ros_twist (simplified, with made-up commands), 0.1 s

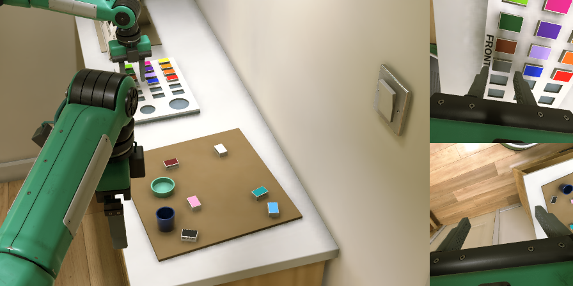R 438 -244 328, 0 0 -100, 0 100 0, 110. L 449 586 51, 0 0 -100, 98 18 1, 42. Camera 505 -909 974, 9 78 -62, 99 -13 -1

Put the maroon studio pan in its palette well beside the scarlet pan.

right_twist: {linear: {x: 0.000, y: 0.000, z: 0.000}, angular: {x: 0.00, y: 0.00, z: 0.00}}
right_gripper: {position: 0.110}
left_twist: {linear: {x: 0.057, y: -0.233, z: 0.038}, angular: {x: -0.02, y: -0.01, z: 0.11}}
left_gripper: {position: 0.042}
